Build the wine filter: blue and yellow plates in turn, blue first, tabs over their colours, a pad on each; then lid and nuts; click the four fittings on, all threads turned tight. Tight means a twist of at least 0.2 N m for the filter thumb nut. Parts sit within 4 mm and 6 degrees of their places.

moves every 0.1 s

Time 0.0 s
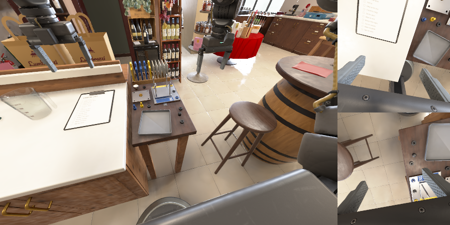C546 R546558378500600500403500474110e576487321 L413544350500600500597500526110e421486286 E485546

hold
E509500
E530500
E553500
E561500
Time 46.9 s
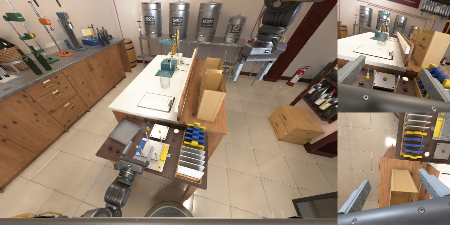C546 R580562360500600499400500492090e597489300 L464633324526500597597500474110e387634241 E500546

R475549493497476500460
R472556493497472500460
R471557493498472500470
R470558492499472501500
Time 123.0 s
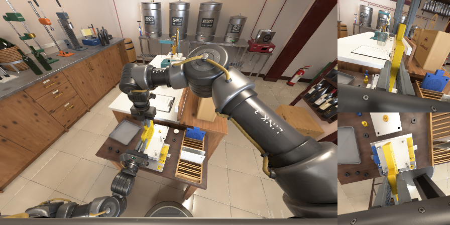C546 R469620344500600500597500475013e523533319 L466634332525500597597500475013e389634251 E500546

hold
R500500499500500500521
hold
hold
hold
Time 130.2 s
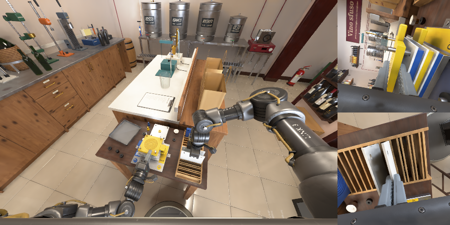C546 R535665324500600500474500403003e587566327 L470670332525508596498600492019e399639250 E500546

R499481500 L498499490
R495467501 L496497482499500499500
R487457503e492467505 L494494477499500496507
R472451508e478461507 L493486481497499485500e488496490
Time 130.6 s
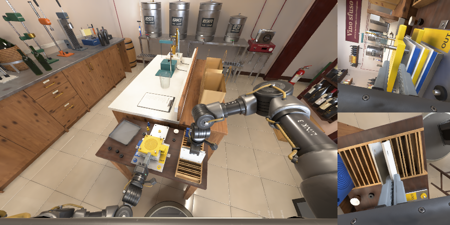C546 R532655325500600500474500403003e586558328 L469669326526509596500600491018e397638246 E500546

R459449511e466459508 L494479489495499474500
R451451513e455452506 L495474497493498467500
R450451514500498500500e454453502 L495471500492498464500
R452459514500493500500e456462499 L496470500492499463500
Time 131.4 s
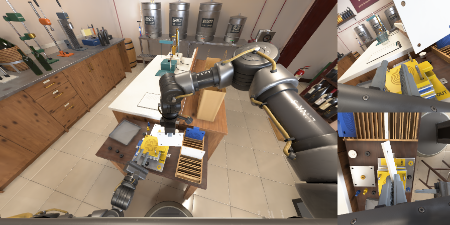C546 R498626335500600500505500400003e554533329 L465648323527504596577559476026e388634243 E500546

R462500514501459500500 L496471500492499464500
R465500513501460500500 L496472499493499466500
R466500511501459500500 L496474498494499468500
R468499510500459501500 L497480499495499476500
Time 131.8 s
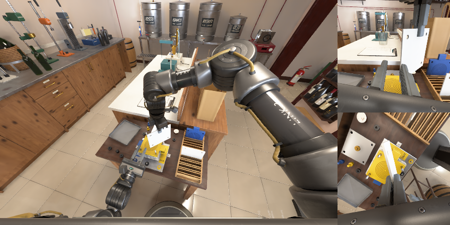C546 R484626340500600500556500417003e538531325 L464637322526501596595515474026e387633241 E500546

R470500509500459500500 L499487500497499484500e499499502
R472500509500461500500 L500493500
R473500508501463500500 L500498501500500497500
R479499506501471501500e479503491 L501500502
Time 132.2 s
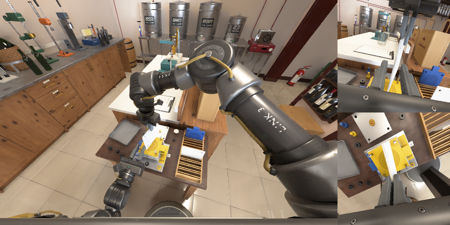C546 R473627343500600500590499457003e525531320 L463634322526500597597500474026e386633242 E500546

R486499504500480501500 L502500504
R495500502500490500500 L504500509
L505500514
L505500517
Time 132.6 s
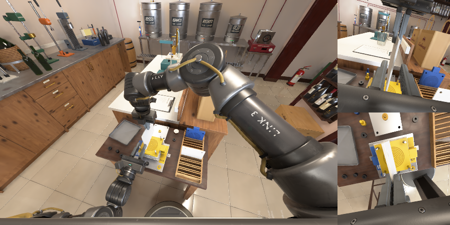C546 R469626344500600500597500475003e521531318 L464634326526499597597500474026e387633244 E500546

R500500500 L504499516
L503500512
L502500507
L501500503
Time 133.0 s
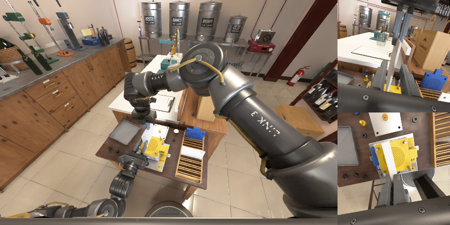C546 R469626344500600500597500474003e521531318 L465634331526499597597500474026e389634248 E500546

hold
hold
hold
L500500500500500500474
hold
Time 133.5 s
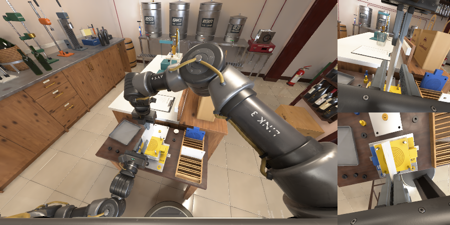C546 R469626344500600500597500474003e521531318 L465634331526499597597500474026e389634248 E500546

hold
hold
hold
hold
R500500500500500500516
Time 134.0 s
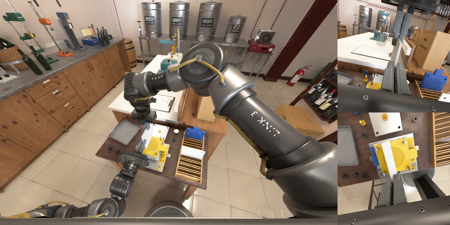C546 R469626344500600500597500474003e521531318 L465634331526499597597500474003e389634248 E500546

hold
hold
hold
R500495499
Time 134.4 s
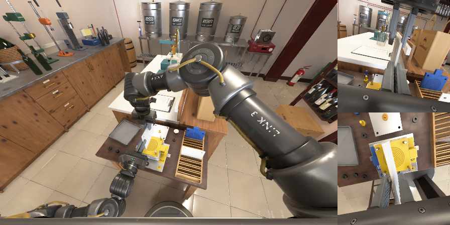C546 R469626344500600500597500474019e521531318 L465634331526499597597500474003e389634248 E500546

R500486499
R507481500 L500500500499500498500
R519483500 L500501500498500494500
R534491499500500500515 L499503500496500486500
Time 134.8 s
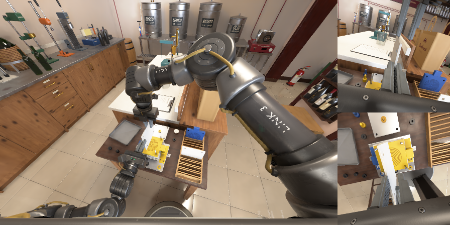C546 R473620344500600500597500474019e525527319 L466634331526500597596494474003e389634248 E500546

R545500498 L499506500493500476500
R552507498 L499508500491500469500e497499500
R553509498 L499508501490500465500
R551509498 L497508501490500464500
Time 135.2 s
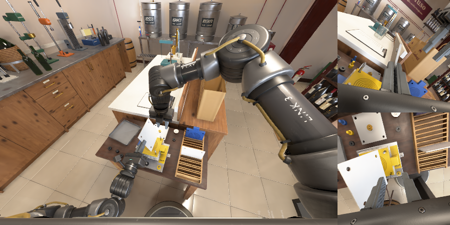C546 R493622344500600501597500474034e543524325 L464637331526500597585452477003e388633248 E500546

R547508498e543498507 L496508500490500463500
R539507497e535497504 L496509499490501464500
R527504498 L497510500491501465500
R515502499 L497512501491500468500
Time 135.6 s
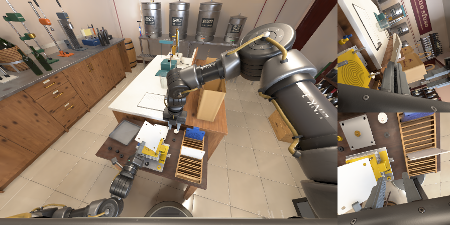C546 R506625343500600501597500475034e557524327 L463641331527500596552416485003e387633246 E500546

R506501500 L497514501492500471500
L497516501493500475500e500501498
L497518500494500478500e500501499
L497520500495500482500
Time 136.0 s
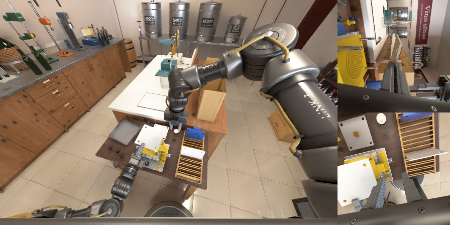C546 R508625343500600500597500475034e559524327 L462647332527500596522403494003e388633245 E500546

L497522500496500485500
L497523500496500488500
L497522500497500489500
L497518500497500490500
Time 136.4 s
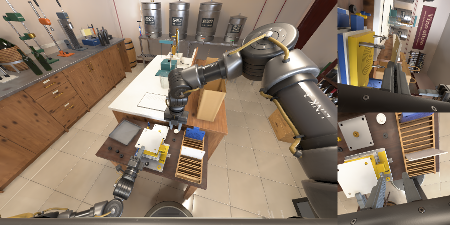C546 R507625343500600500597500474034e558524327 L461656332527499596505400498003e389635243 E500546

L498513501498500493500
L499507501499500496500
L500503500
hold
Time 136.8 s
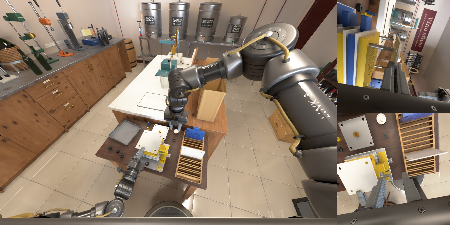C546 R507625343500600500597500474034e558524327 L460659332527499596500400500003e390635242 E500546

hold
hold
R503501502500505500500
R507503505500511500500
R515507510500521501500 L501500501
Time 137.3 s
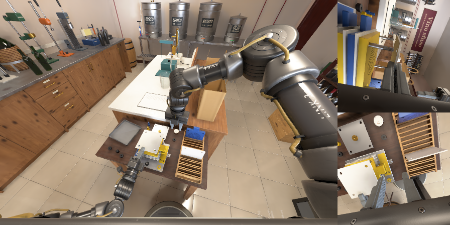C546 R509626344500600500594500466034e560525327 L460659332527499596500400500003e390635243 E500546

R521509513500530501500 L501501501
R527512516500537500500 L501502501500499500500
R528512517500539500500 L501503501
R529513517500541500500e522514502 L500504500
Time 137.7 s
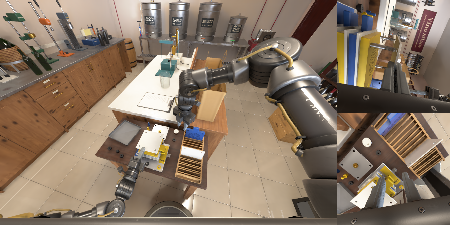C546 R519630350500600500566500425034e568531329 L460660332526500597500400500003e391636242 E500546

R528512517500541500500 L499504500
R528512517500540500500 L500505499498500501500
R527512517500540500500 L500504500496500501500
R528513517500540500500 L501504500495500501500
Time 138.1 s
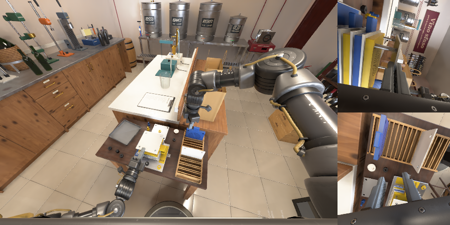C546 R530635357500600500517500401034e576537329 L461661332526503597501400503003e391636242 E500546

R528514517500538500500 L500504501495500501500
R527518517500532500500 L500506500496500501500
R526523516500524500500 L499507500
R524528515500514500500 L500507500
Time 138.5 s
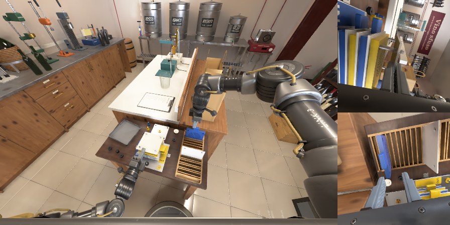C546 R540643364500600500476500403034e582545329 L460664332526508596502400507003e391635242 E500546

R521530513e503518500 L500507500
R515524509 L500505500
R510516506 L500503500
R505507503 L500501500
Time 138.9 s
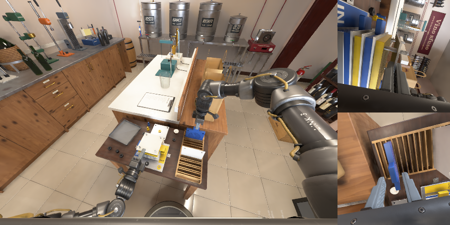C546 R546651367500600500474500403034e583550329 L460666332526508596502400507003e391636242 E500546

hold
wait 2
R500500500
R500501500 L500502500e499498504
R500503500 L500505499499500501500
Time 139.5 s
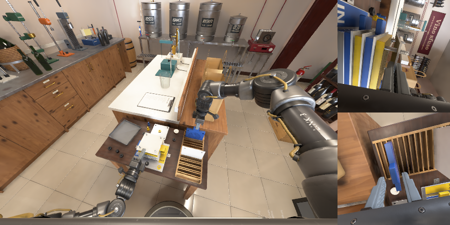C546 R546652368500600500474500403034e583551329 L461666332526508596502400507003e392636243 E500546

R499507500 L499506499
R499512500
R500515499
R500516499
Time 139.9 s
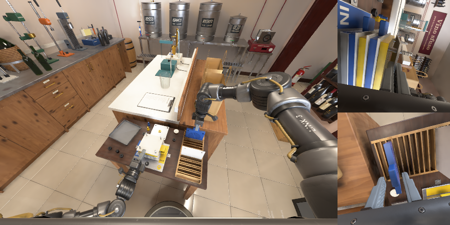C546 R546656367500600500474500403034e582554329 L460668332526509596503400508003e392636243 E500546

R500514500
R500510500
R500505500
R500502500
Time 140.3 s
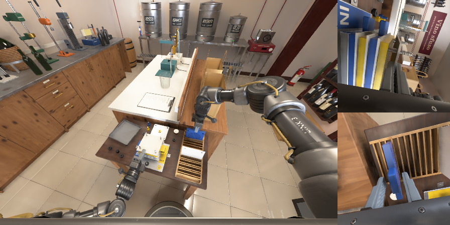C546 R546660367500600500474500403034e582557329 L460668332526509596503400508003e392636243 E500546

R500501500500500500466 L500500500500500500510
L500500500500500500508
hold
hold
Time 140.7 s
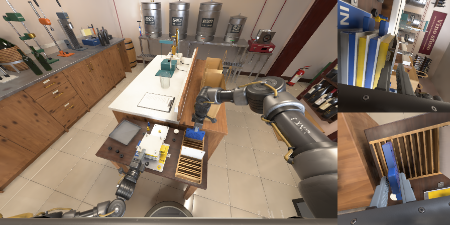C546 R546661368500600500474500403015e581558329 L460668332526509596503400508011e392636243 E500546

hold
hold
R500495500 L500500497
R500487500 L499499493
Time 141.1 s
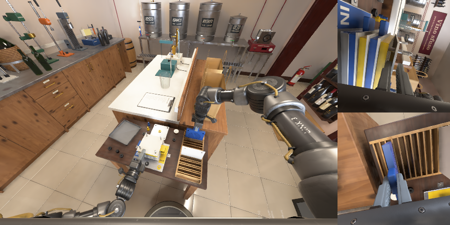C546 R546660367500600500474500403013e581557329 L460668332526509596503400508011e392636243 E500546

R497473501 L497498486
R491460502 L494496479501500501500
R480450505 L494491479503501508525
R465447508 L498484486507501520500
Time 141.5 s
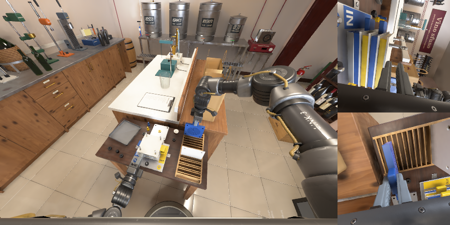C546 R541644369499600500474500403013e581549330 L458665325526508596510401506011e389635239 E500546

R455448511e461468503 L501477495510501529500
R451450513e453468501 L503475499511501534500
R451454511500496500500 L503473500511502535500
R450461503500490500500 L505472499511502536500e497498508
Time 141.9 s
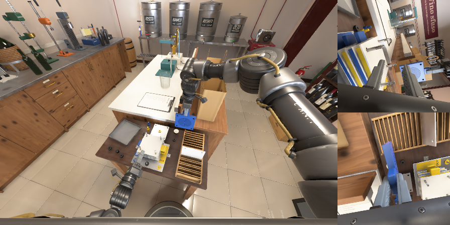C546 R523625373500600499477499403013e565536330 L460655324524506597552415492036e388634239 E500546

R449472492501481500500 L505471499512502536500e498498508
R449485481501471500500 L505472499512501536500e500499507
R449495474500463500500 L505473499512502536500
R449499471500460500500 L505472499512502536500
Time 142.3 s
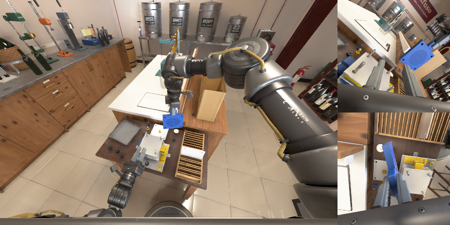C546 R502620366500600500518500402013e549531328 L462644324525503597585452480036e387633242 E500546

R451500471500459500500 L504474500512502535500
R454499472500459500500 L504475499511501533500
R457499473500459500500 L504479499509501528500
R459499473500460500500 L503484499507501520500
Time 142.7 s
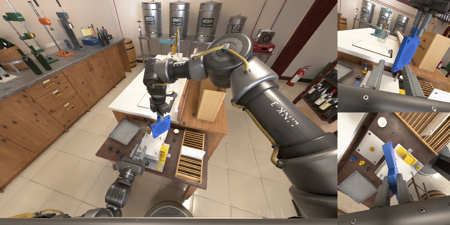C546 R485620355500600500567500426013e536528324 L463635324526501597596493475036e387633243 E500546

R461499474500460500500 L502491500504501512500e499499505
R463499475500461501500 L501496500
R469500479500467501500e476500490 L501499501
R478499485500476500500 L501500503
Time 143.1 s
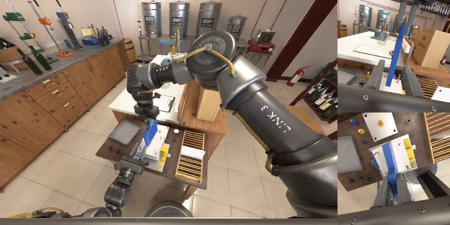C546 R471620346500600500594500466013e525526319 L464634324526500597597500474036e387633244 E500546

R487499491500486500500 L503500507
R495499497 L504500512
L505500515
L505500517
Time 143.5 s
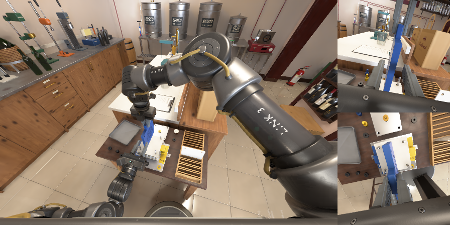C546 R469620344500600500597500474013e521526317 L465634328526500597597500474036e388633247 E500546

L504500514
L503500510
L502500505
hold
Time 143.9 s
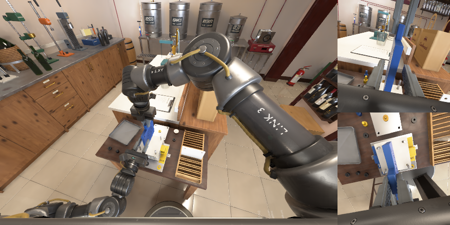C546 R469620344500600500597500474013e521526317 L466634332526500597597500474036e389634250 E500546

hold
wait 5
L500500500500500500464
hold
hold
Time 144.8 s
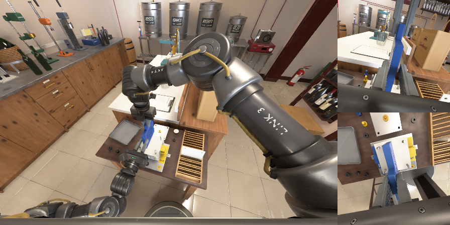C546 R469620344500600500597500474013e521526317 L466634332526500597597500474015e389634250 E500546

hold
L501500499
hold
R500500500500500500521
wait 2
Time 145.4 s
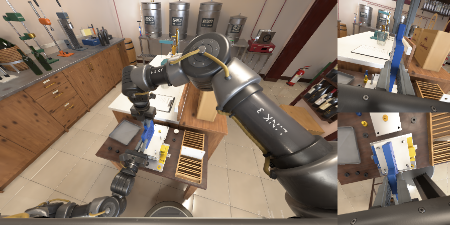C546 R469620344500600500597500474019e521527317 L466634332526501597597500474013e389634250 E500546

hold
hold
hold
R500495499
R500486499
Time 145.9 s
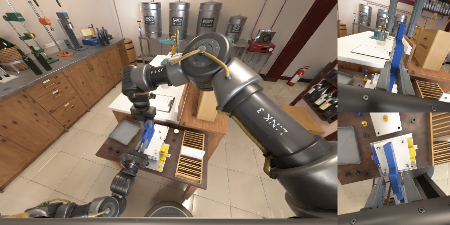C546 R469620344500600500597500474034e521526317 L466634332526501597597500474013e389634250 E500546

R507481500 L500500500500500498500
R518484499 L500500500499500494500
R532495499500500500485 L499502500497500486500
R544507498 L499504500494500477500e499500500
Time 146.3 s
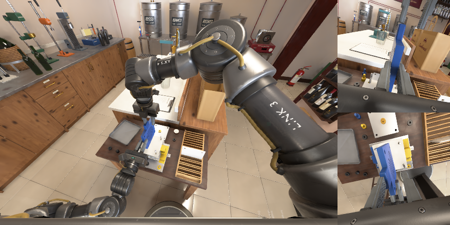C546 R475614344500600500597500474034e529521319 L466635332526500597596491474013e389634250 E500546

R551515499 L499506501492500470500e499500500
R554519498 L499507501491500465500e499500499
R552518498 L497507501490499464500e499500497
R548517497 L497508500490500464500e499500496
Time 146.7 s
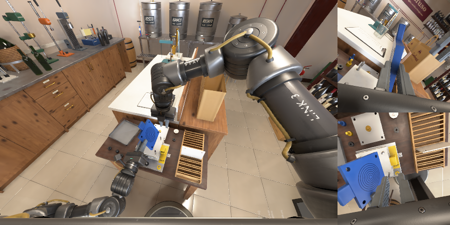C546 R495621343500600500597500474019e547522325 L465637332526501597583448478013e388633249 E500546

R540513498 L497507500490500464500e499500496
R528510498 L497509500491500465500e499500496
R516506499 L497510501491499467500e500500497
L497512501492500471500
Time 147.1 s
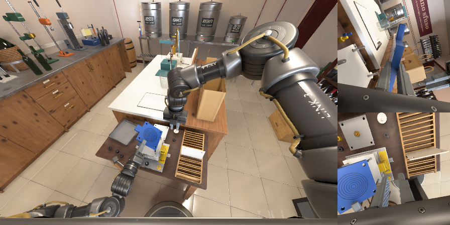C546 R507625343500600500597500474019e558523327 L464641333526501597549414487013e388633248 E500546

L497514501493500475500
L496517500495500478500
L497520500496500481500
L497521501496500484500
